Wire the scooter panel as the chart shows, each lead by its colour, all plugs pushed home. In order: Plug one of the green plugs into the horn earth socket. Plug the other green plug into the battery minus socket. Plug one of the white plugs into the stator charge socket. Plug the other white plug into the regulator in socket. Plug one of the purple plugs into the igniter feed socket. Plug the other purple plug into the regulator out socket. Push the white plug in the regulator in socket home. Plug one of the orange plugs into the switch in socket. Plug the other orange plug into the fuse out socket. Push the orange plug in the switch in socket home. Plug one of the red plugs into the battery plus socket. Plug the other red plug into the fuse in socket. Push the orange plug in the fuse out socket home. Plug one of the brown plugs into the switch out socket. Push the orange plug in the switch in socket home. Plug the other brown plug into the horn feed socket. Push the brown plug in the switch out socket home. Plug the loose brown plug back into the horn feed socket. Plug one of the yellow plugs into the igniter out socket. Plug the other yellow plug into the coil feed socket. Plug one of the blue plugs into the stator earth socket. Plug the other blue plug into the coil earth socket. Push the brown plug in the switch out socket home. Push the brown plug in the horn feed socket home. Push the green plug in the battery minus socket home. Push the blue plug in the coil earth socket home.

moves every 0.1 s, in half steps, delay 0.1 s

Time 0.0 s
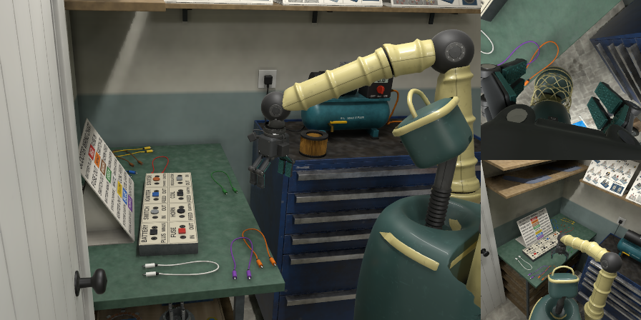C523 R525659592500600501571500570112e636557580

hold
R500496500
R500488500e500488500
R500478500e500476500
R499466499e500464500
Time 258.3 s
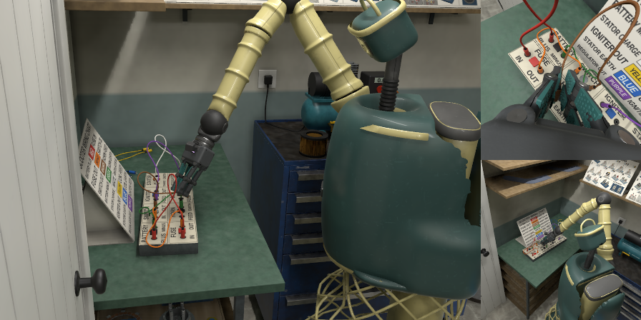C523 R455672596457579456428500570011e535530667

R486536480487504513500e471496378
R486544477487506513500e461510383
R491536483493504510500e470512419
R497522494
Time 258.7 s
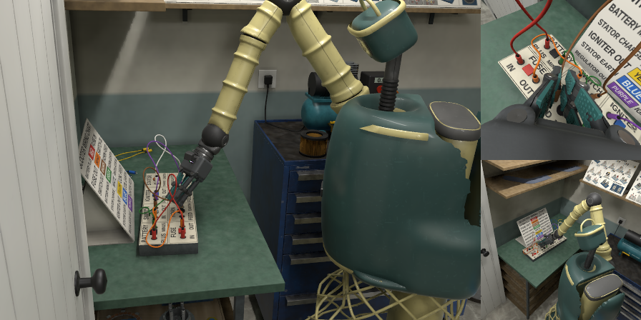C523 R452680592450571451430500572011e529531646

R500512500
R501508499
hold
R500502497
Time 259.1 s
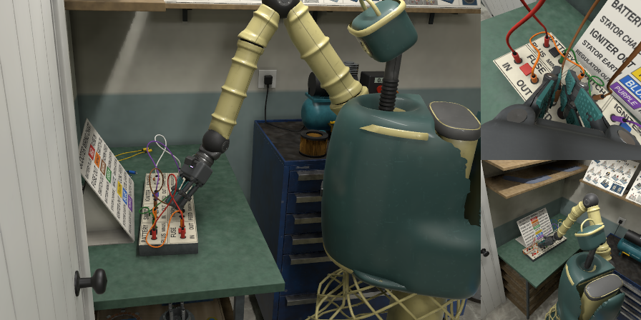C523 R452682592449571451430500572011e527532643

hold
hold
hold
R500510497
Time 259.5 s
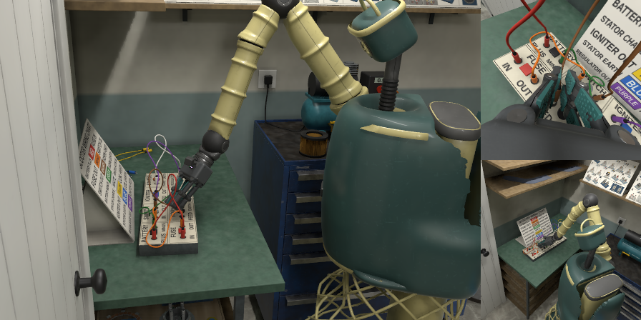C523 R452682592449571451430500572011e527532643

R497520497
R497522497
R500516500
R503508503
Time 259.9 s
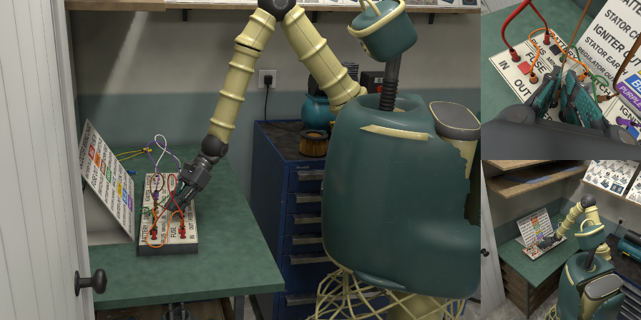C523 R451685591449571451430500572011e524535641

R506506506
R510504510
R513500513
R516500516
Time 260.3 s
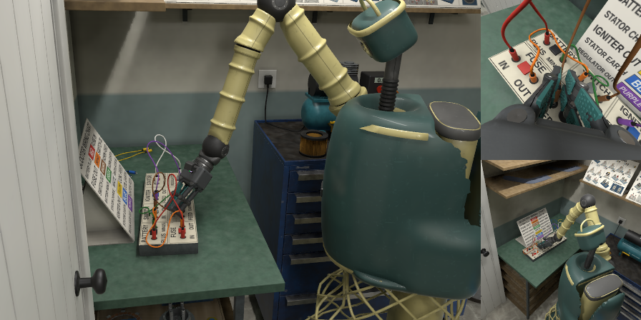C523 R452685592449570450430500572011e524534641

R516500516
R516502516
R514504514
R513504513
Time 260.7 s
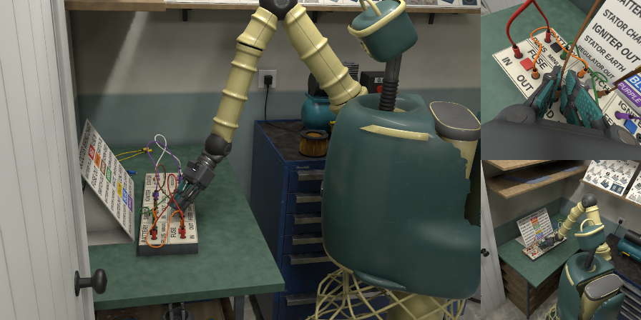C523 R454684594449570450430500572011e526533643

R509506508501502499490
R504508504
R503512503
R503516503
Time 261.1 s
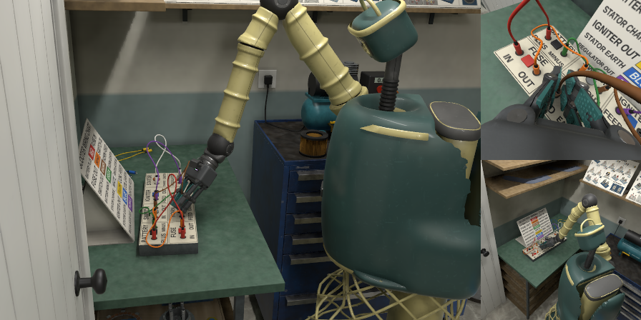C523 R455685595448570451431500572011e526534642

R501518501
hold
hold
hold
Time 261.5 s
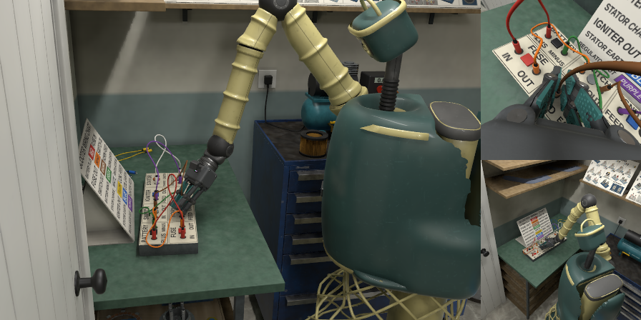C523 R455686595448570451431500572011e525534641

hold
hold
R501506501
R500502500501500499515
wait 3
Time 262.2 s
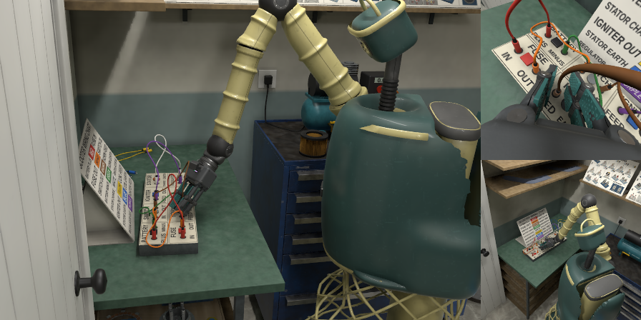C523 R455686595449571451431500572026e525534641

R503496500
R511484508503498497500
R520472517507498493500
R528460525513500484500
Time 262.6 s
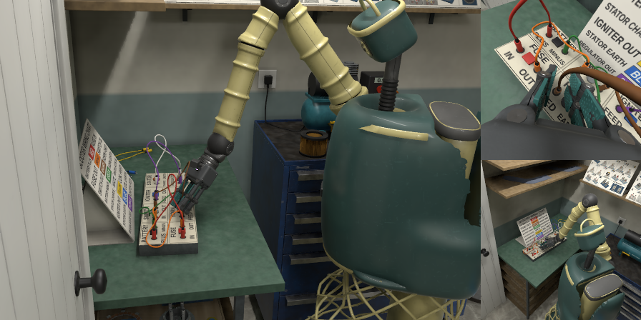C523 R457683597451573452430500572026e529531646

R533452530518500479500
R530452530521500479500
R526458528520500480500e539512646
R523458528518500482500e527532657
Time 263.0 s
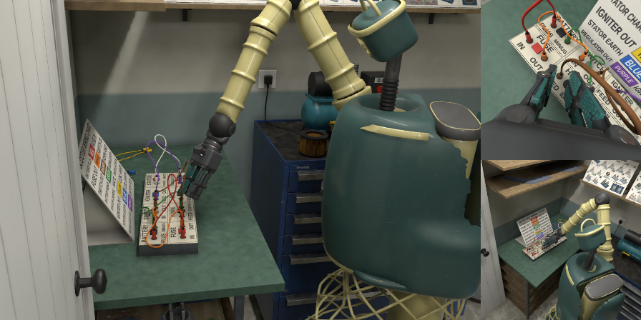C523 R464674602462585464431500572026e540528670

R519448549517506483500
R519436572517512480500
R517430582517514477500
R513432586518516476500
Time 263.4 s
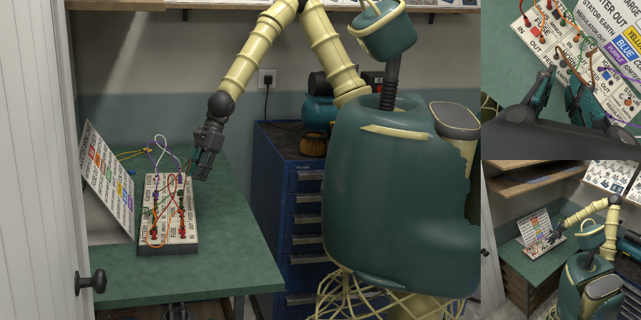C523 R468661616472593477436500577026e550533697

R509444593518518476500e548504548
R507442600517520477500e550502541
R503460607514520480500e538506535
R492480608511518483500e526508531
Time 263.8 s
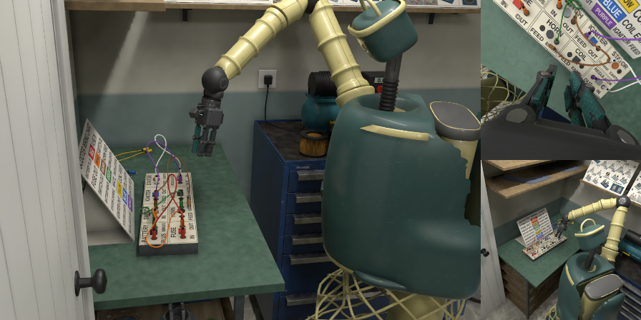C523 R469650638486599491447500585026e560535706

R483494608510518484500e517510528
R483502610508518486500e507514524
R482506612508518486500e501516521
R478508610508518486500e493516518
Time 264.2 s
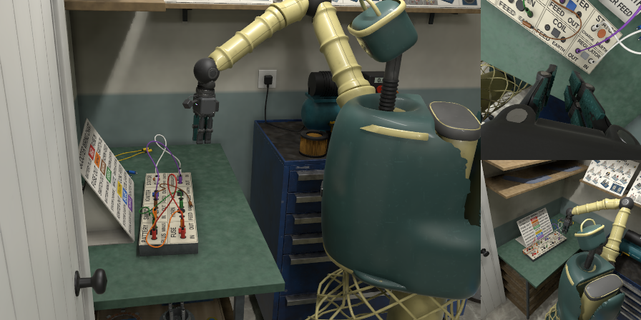C523 R466650661496600497459501591026e563538713

R471512606508516486500e484518516
R465512603507514487500e476522513
R457516601506506491500e472530517
R447516596504496496500e469536523
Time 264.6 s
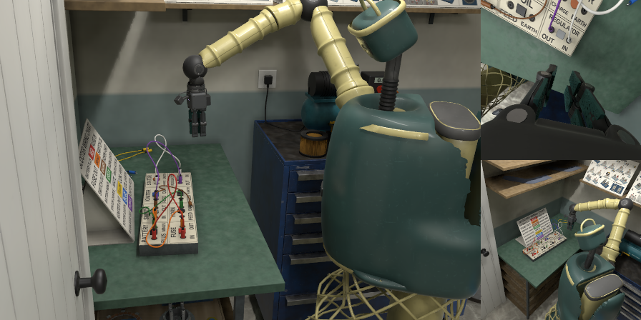C523 R459652683505600501467501594026e559544717

R437520589501488499500e465538521
R428520584500484503500e458532509
R424520579501482504500e456536507
R422520578501482504500
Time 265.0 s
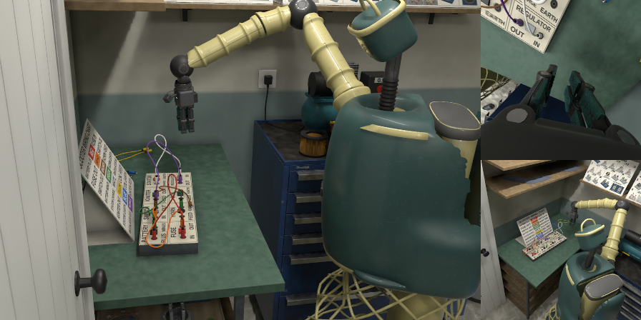C523 R444656702505600501457501590026e550552721

R422522578500482503500
R420522578499482504500
R421524577500482506500
R421522577500482506500e448562510
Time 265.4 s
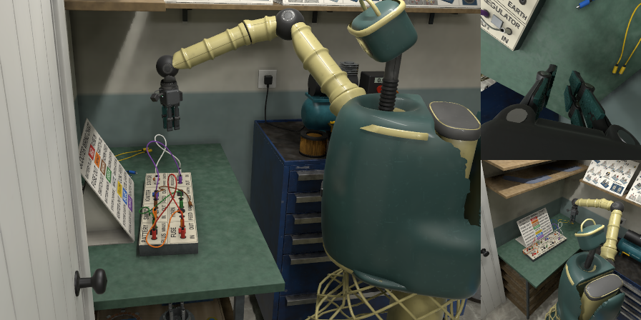C523 R428661718503600501445501584026e539563723

R421522577501482504500e445566507
R422524578501482504500
R424532577499482504500
R427540574499482504500
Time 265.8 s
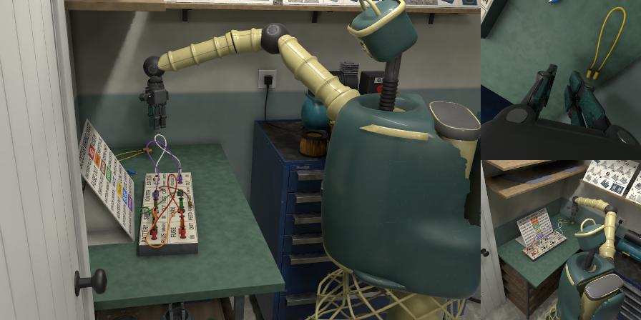C523 R411666735502600500435501576026e526578724

R434558567501488504500
R441572557501494504500
R455578543503496503500
R469576528
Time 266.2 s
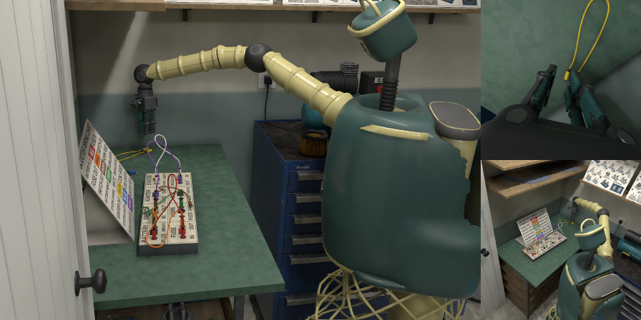C523 R399679747501600499430501571026e513596720

R483554514
R493530507
R496512501
R497508500
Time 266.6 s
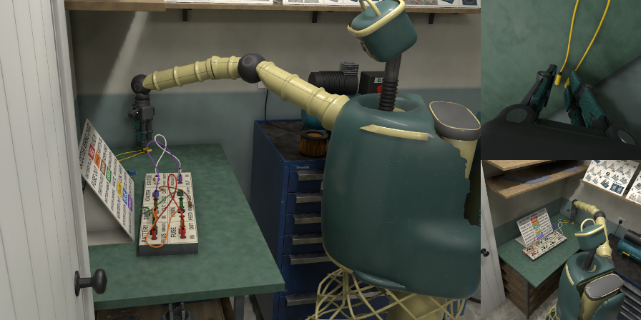C523 R397688750500600500430500571026e510602719

R497506500
hold
hold
hold
hold
